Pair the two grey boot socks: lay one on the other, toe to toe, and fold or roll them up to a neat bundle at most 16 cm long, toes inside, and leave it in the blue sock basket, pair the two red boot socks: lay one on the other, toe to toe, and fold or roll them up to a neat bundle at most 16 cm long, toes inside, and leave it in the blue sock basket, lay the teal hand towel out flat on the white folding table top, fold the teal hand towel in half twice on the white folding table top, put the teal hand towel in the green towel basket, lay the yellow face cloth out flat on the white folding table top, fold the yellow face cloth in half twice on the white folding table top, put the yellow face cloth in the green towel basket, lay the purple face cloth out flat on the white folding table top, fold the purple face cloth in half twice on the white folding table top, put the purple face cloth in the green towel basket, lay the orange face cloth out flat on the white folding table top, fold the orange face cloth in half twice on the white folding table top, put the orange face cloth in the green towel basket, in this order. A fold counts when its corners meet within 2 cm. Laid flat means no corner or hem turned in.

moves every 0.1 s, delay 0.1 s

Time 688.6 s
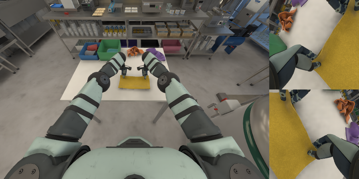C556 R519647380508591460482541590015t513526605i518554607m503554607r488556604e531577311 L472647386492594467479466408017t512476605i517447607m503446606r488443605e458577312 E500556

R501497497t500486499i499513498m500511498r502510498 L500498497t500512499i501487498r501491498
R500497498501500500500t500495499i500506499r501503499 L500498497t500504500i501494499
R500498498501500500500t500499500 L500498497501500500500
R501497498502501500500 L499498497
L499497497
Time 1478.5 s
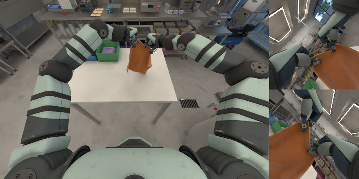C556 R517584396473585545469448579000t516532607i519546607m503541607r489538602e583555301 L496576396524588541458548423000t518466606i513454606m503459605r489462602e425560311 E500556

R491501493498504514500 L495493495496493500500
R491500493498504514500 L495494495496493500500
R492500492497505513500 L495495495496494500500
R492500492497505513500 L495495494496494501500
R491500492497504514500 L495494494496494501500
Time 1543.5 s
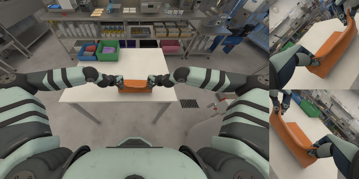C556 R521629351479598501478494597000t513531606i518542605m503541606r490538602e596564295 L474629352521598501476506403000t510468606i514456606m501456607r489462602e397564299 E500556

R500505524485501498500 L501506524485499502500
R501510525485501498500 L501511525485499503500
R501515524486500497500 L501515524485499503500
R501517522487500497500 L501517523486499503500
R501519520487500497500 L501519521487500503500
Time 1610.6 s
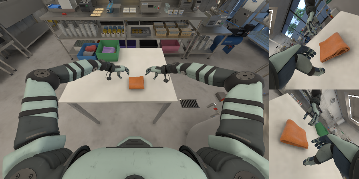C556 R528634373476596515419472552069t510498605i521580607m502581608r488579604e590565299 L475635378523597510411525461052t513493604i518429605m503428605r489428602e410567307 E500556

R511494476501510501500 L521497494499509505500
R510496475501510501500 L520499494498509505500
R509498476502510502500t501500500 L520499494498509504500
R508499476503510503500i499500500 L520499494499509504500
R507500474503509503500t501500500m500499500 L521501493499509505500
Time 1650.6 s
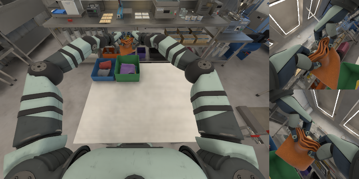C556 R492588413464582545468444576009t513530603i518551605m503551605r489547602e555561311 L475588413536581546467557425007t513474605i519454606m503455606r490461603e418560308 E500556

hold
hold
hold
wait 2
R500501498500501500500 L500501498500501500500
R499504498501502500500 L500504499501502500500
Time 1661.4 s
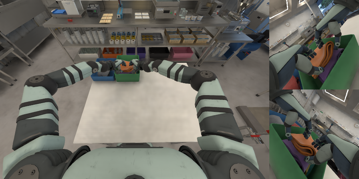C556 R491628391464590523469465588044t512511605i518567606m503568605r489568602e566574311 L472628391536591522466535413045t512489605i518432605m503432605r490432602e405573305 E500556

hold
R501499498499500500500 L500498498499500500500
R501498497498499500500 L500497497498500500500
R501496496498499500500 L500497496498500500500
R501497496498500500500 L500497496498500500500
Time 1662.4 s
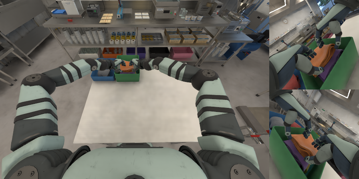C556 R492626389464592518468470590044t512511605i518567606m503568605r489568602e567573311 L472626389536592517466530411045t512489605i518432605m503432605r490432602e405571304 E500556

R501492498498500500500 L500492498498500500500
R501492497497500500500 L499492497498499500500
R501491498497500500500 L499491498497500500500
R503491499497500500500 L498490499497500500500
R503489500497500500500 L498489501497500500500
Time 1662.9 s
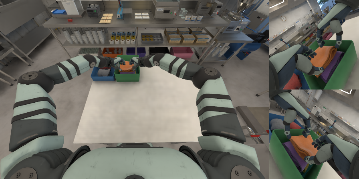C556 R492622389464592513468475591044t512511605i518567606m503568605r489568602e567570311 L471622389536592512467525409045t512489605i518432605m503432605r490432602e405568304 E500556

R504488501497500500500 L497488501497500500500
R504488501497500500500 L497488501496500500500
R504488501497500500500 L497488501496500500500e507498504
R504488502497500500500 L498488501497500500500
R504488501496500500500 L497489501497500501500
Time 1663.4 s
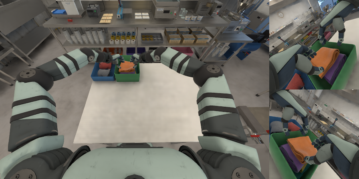C556 R494617390464593508468480593044t512511605i518567606m503568605r489568602e565566311 L469616390537593507467520408045t512489605i518432605m503432605r490432602e407565305 E500556

R503489501496500500500 L498489501497500501500
R502492500 L499492500498500500500
L500497499
hold
hold
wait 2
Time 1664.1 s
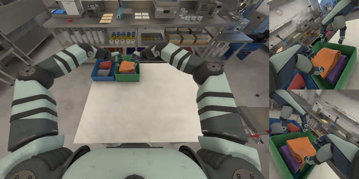C556 R495613390463593504468484593044t512511605i518567606m503568605r489568602e563563311 L468613391536593503467516407045t512489605i518432605m503432605r490432602e408562305 E500556

L500500499
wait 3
L501501499500500501500t500496500i500504500m500504500r500503500
L501502499500500502500t500495500i500505500m500505500r500505500
L501503499501499503500t500495500i500505500m500505500
L501505499501499504500t500496500i500505500m500505500r500505500
L502507500502499506500t500496500i500505500m500505500r500505500
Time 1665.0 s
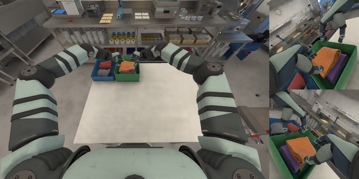C556 R495613390463593504468484593044t512511605i518567606m503568605r489568602e563563311 L468615391534594504467516407036t512485605i518437605m504436605r490436602e409562306 E500556

L502508500502499507500t500496500i500505500m500505500r500505500
L502508500502499507500t500496500i500505500m500505500r500505500
L502508500502499507500t500495500i500505500m500505500r500505500
L502508500502499507500t500495500i500505500m500505500r500505500
L502508500502499507500t500495500i500505500m500505500r500505500
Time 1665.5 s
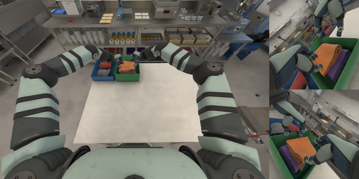C556 R495613390463593504468484593044t512511605i518567606m503568605r489568602e563563311 L469619392523597507467515407024t513480605i518444605m504444605r490444602e413562307 E500556

L502508501502499506500t500495500i500505500m500505500r500505500
L502509501501499504500t500495500i500505500m500505500r500505500
L501509500501499503500t500495500i500505500m500505500r500505500
L501509500502500502500t500495500i500505500m500505500r500505500
L502509501503500502500t500495500i500505500m500505500r500505500
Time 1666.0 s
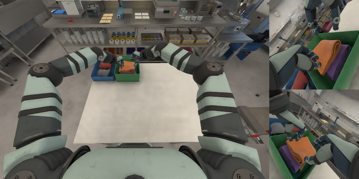C556 R495613390463593504468484593044t512511605i518567606m503568605r489568602e563563311 L469624393514599510467514407009t513473605i518451605m504451605r490451602e416562309 E500556

L502509501t500495500i500506500m500505500r500505500
L501507500502500501500t500495500m500504500
L501506500502500501500t500496500i500502500m500501500
L501504500t500494498i500504499m500502499
L501503500t500493498i499506498m500503499r500505500
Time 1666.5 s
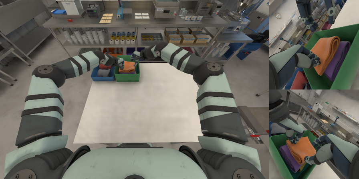C556 R495613390463593504468484593044t512511605i518567606m503568605r489568602e563563311 L470629394511598514466517407000t513467605i518457606m504457606r490457602e417565309 E500556

hold
Lt501494498
Lt501493498
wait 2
Lm500502499
Li500505498
L499498499
hold
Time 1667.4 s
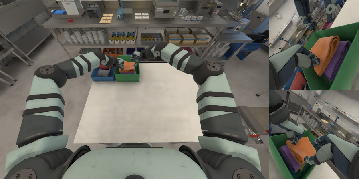C556 R495613390463593504468484593044t512511605i518567606m503568605r489568602e563563311 L470630394511598514466517407000t512465605i517458605m503459605r490462602e417565310 E500556

hold
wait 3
L501500498
L501502498
L500503498
L500503499
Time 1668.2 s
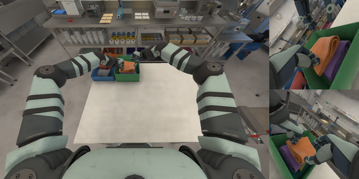C556 R495613390463593504468484593044t512511605i518567606m503568605r489568602e563563311 L470630394511598514466517407000t512465605i518458605m503459605r490462602e417565310 E500556

L500503499500500499500
L501504499
L500498499500500500500
hold
hold
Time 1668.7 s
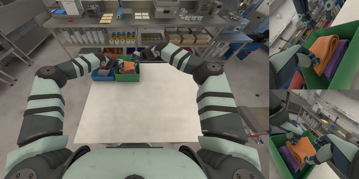C556 R495613390463593504468484593044t512511605i518567606m503568605r489568602e564563311 L470631394511598514467517407000t512465605i518458605m503460605r490462602e417566310 E500556

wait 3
L500500498
L500501498
L499501499
L499500500
L499499500
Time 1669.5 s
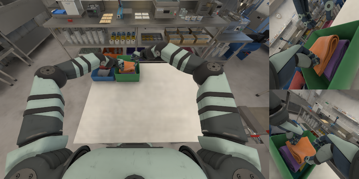C556 R495613390463593504468484593044t512511605i518567606m503568605r489568602e563563311 L470631394511598514467517407000t512465605i518458605m503460605r490462602e417566310 E500556

L498499500
L498499500
L498499501
L498500500
L498500500
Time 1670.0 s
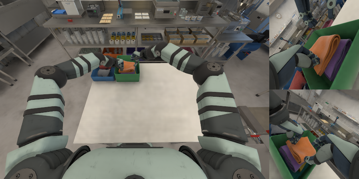C556 R495613390463593504468484593044t512511605i518567606m503568605r489568602e563563311 L469631395511598514467517407000t512465605i518458605m503460605r490462602e417566310 E500556

hold
L499499500
hold
hold
hold
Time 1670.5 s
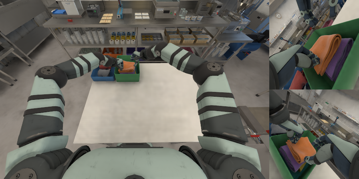C556 R495613390463593504468484593044t512511605i518567606m503568605r489568602e563563311 L468631395511598514466517407000t512465605i518458605m503460605r490462602e417566310 E500556

R499499499501501500500t500497500i500504500m500504500r500504500 L500498499
R498500499502502501500t500495500i500505500m500505500r500505500 L500496499
R496502500505505501500 L500493499
R495503500507507501500 L500492498
R494505499510507501500r500501500 L501492498501503500500
R494507498511507502500 L501493498502507500500
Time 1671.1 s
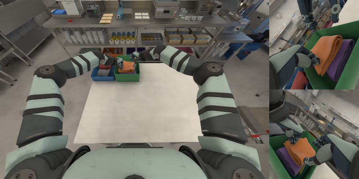C556 R493614391463592512474477594053t512506605i518572606m503572605r489572602e564565311 L468629395511598514467517407000t512465605i518458605m503460605r490462602e417565309 E500556

R495510497512506503500 L503494499503510501500
R496511497513505503500 L504496499503512502500
R496512497513504502500 L505497498503513502500t501495498i500503499m500500499r500496500
R496512497512504502500 L504498497504513502500
R496511498510503502500 L503500497504512502500t501496499i499502499m501500500r500496500
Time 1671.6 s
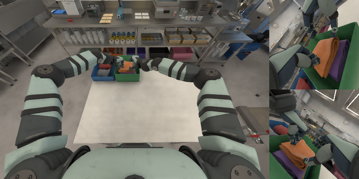C556 R490619391462586536485456589054t512506605i518572606m503572605r489573602e568571310 L469627395512598516450520416000t512465605i518458605m503459605r490462602e416564309 E500556

R496509498508502502500 L503501497503510501500t501495499i499504499m500501500
R497507497506502501500 L503500497502507501500
R499504498 L501500498502504501500t501496499i500504499
L501499498501502500500t501497499i500503499m500501500
R500500499501500500500 L500500498t501498499
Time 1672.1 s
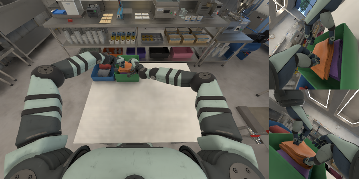C556 R489624391463580548489445583054t512506605i518572606m503572605r489573602e567576311 L471627395512597519437523426000t512464605i518457606m503459605r490458602e416565309 E500556

Lm501500500
hold
Lt501496499
Lt500496499m500501500
hold
R500499499
Lt500497499i500501500
Lm500500499
hold
Lt500496498
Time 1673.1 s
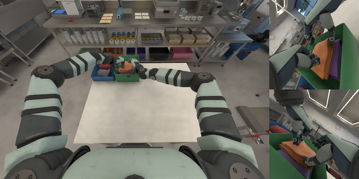C556 R489624391463579548489445583054t512506605i518572606m503572605r489573602e567577311 L471627395513597519436523426000t512465605i518457606m504459605r490458602e416565309 E500556

Lt501495499i499503499
Lt501495499m500501500
Lt501495499i499504499
R500501500498500500500 Lt501496499i500503499
R500503500497499500500 Lt501497499
R499504500497499499500 Li500502499
R500504500497499499500 Lt500497499
R500504501497499499500
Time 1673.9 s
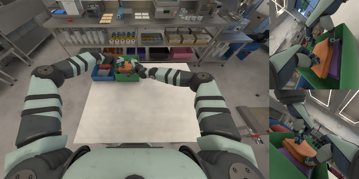C556 R488626392463581545488448585054t512506605i518572606m503572605r489573602e566577311 L471627395513597519436523426000t512465605i518457606m504458605r490458602e416565309 E500556

R500504501 Lt500496498i499503499
R499503500498500499500
R500503500 Lt501495499i499504499
R500502501 Lt501495499
R500503501500499500500
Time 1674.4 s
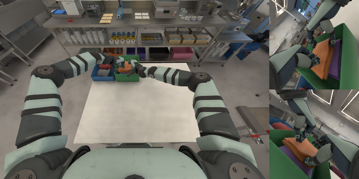C556 R488628393464583542487451586054t512506605i518572606m503572605r489573602e564577311 L471627395513597519436523426000t512464605i518457606m504458605r490458602e416565309 E500556

R500502501 Lt500498499i500503499
R501502500499500500500 Li500502499
hold
hold
Lt501496499
Rt501500500
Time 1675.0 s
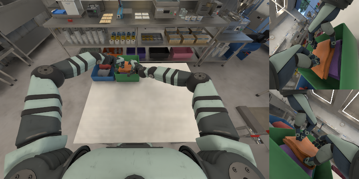C556 R488629393463584540487452587054t513506605i518572606m503572605r489573602e564578311 L471627395513597519436523426000t512466605i518459605m504459605r490458602e416565309 E500556

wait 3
Lt501496499
hold
Lt501497498
Li501499500
Rt500501500
Lt501495499i501500500
R500500500 L501501499t500495499
Rt499500500 L501502499
R500501500 L501503499t500496499
R501501500500499499500 L500503499501500501500
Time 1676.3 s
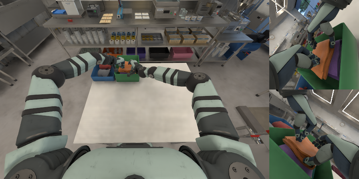C556 R488629393463584540487452587054t513506605i518572606m503572605r489573602e563578311 L471628395513597519436523426000t512466604i519459605m504459605r490458602e416565309 E500556

R501501501 L500504498t501495498i499502499m500502499r500504500
L501503498t501493498i499503499m500503499
R500500499499500500500 L501503498
R500500499 L501503499i499503499
L500503499
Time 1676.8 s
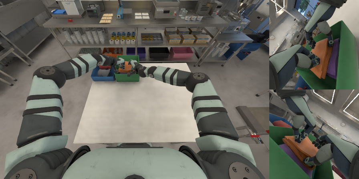C556 R488630394464585539485453587054t512506605i518572606m503572605r489573602e563578312 L471630395512597520436523426000t512465604i518459605m504460605r489462602e416566309 E500556

L500502499i499504498
Rt500500499 L500502498t502493498
hold
L501501499
L501500499
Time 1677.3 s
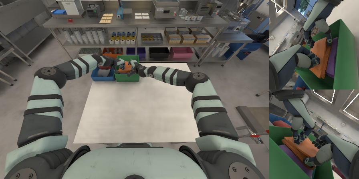C556 R488630394464585539485453587054t513506604i518572606m503572605r489573602e563578312 L471632395512597520436523426000t512465604i518459605m504460605r490462602e416567309 E500556

hold
Rt500500501
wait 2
L500499499
L499499499
Rt499501500
L499500500
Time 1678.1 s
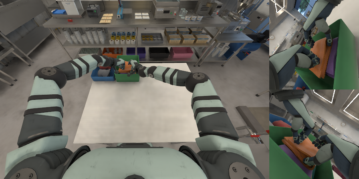C556 R488630394464585539485453587054t513506605i518572606m503572605r489573602e563578312 L471632395512597520436523426000t512464604i518459605m504460605r490462602e416567309 E500556

L499500500
L498500500
hold
hold
L499499499
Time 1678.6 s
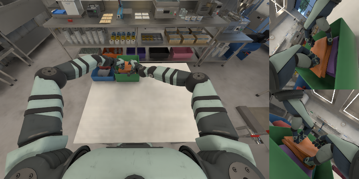C556 R488630394464585539485453587054t513506605i518572606m503572605r489573602e563578312 L470632395512597520436523426000t512465604i518459605m504460605r490462602e416567309 E500556

L498499499
L498500500
Rt499500500 L499500500
hold
L500499499
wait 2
L500497499
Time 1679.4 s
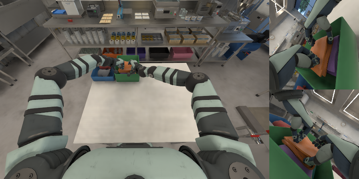C556 R488630394464585539485453587054t513506605i518572606m503572605r489573602e563578312 L469632396512597520436523426000t512465604i518459605m504460605r490462602e416567309 E500556

L500494499
L500492498
L500493498
L500494495502500498500
L499494492504501495500m500502499
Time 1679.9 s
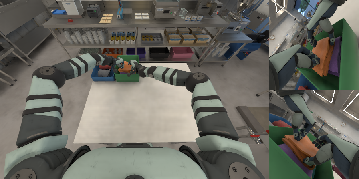C556 R488630394464585539485453587054t512506605i518572606m503572605r489573602e563578312 L469629396512597520436523426000t512465604i518459605m504460605r490462602e416566309 E500556

L498494490506501494500e480509492
Re499506500 L498495490506501494500
L499497491506500495500
Rt500500499 L500499492505500496500
L500500492505500496500i499503499m500500499r500497500
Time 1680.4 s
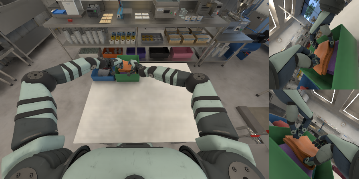C556 R488630394464585539485453587054t512506605i518572606m503572605r489573602e563579312 L469627392521593529438535430000t512465604i518459605m503460605r490462602e406568305 E500556

Rt501500500 L500500492505500496500t501495499i500502500r500496500
L500500492505500496500
L500500493504500496500i500503499
L500500495503501497500t501497499
Lt501498499i499502499m500501500
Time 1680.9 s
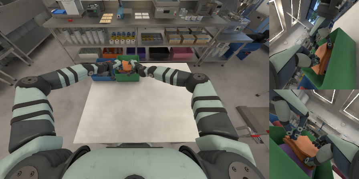C556 R488630394464585539485453587054t513506604i518572606m503572605r489573602e563579312 L468627389527589537441546433000t512464605i518458606m503458605r490458602e400572302 E500556

hold
Lt501497498
Lt501496498
Li500503499m500501499
Lt501496499
L501500501
L501501502
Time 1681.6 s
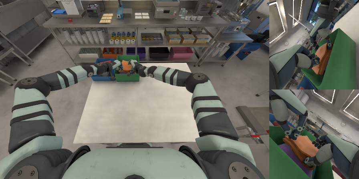C556 R488630394464585539485453587054t513506604i518572606m503572605r489573602e563579312 L468627389529588538441547434000t511464604i518458605m503458605r490458602e400572301 E500556

L501502502
L500502502
L500502501
L501502500
L501503499t501495498i500505498m501503499r500504500
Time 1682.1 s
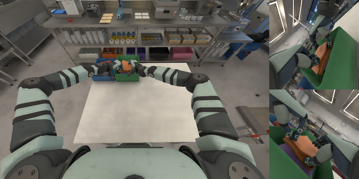C556 R488630394464585539485453587054t513506604i518572606m503572605r489573602e563579312 L468628390529588537441547434000t511464604i518458605m503458605r490458602e401573302 E500556

L500503500t501494498
Rt499500500 L500502500t502494498i499506498
L501501499
hold
Li499505498
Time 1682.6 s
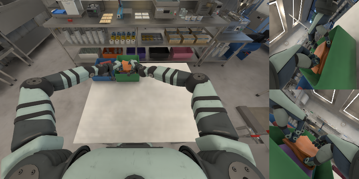C556 R488630394464585539485453587054t512506604i518572606m503572605r489573602e563579312 L468630390529588538441547434000t512464604i518459605m504459605r490462602e402574303 E500556

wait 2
L500498499
Rt500500501 L500496499
L500495499
L501495499
L501497498
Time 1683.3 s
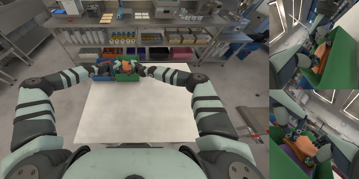C556 R488630394464585539485453587054t512506605i518572606m503572605r489573602e563579312 L468629390529588538441547434000t512464604i518459605m504459605r490462602e401573302 E500556

L501498496
Rt501501499 L500499495
L500499495
L500501497
L501502498
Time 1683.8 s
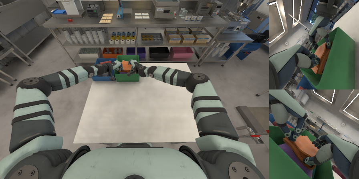C556 R488630394464585539485453587053t513507605i518572606m503572605r489573602e563579312 L468628389529588538441547434000t512464604i518459605m504459605r490462602e400573302 E500556

L501503499
L501502499
L501502499
Rt499500500 L501502499
L500502499
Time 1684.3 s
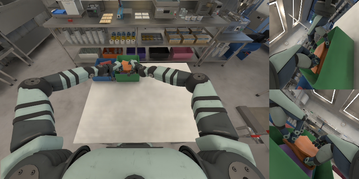C556 R488630394464585539485453587053t513506604i518572606m503572605r489573602e563579312 L469630389529588538441547434000t512464604i518459605m504459605r490462602e401574302 E500556

Rt499499500
hold
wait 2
L500499500
hold
L500499500
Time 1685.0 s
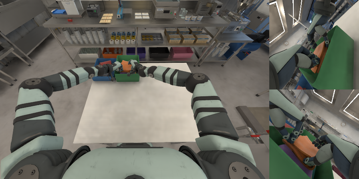C556 R488630394464585539485453587054t513506604i518572606m503572605r489573602e563579312 L468631389529588538441547434000t512464604i518459605m504459605r490462602e401574302 E500556

L500499500
L500499500
L500499500
L500499500
L500499500
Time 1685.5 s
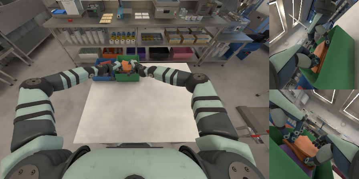C556 R488630394464585539485453587054t513506604i518572606m503572605r489573602e563579312 L468631390529588538441547434000t512464604i518459605m504459605r490462602e401574302 E500556

L500499500
L500499500
L500499500
L500499500
Rt500500501
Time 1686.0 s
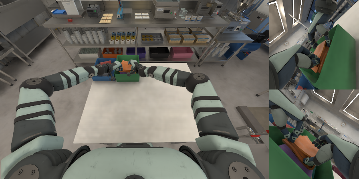C556 R488630394464585539485453587054t513506604i518572606m503572605r489573602e563579312 L468630390529588538441547434000t512464604i518459605m504459605r490462602e401574302 E500556

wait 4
Rt500501499 L500500499
hold
L499499499
L499499499
Rt500499500 L499499499
hold
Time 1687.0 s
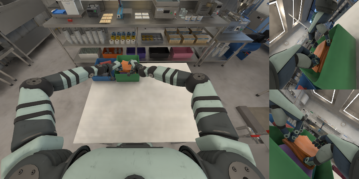C556 R488630394464585539485453587053t513507604i518572606m503572605r489573602e563579312 L467631390529588538441547434000t512464604i518459605m504459605r490462602e401574302 E500556

L499499499
hold
L499499500
hold
L500500499
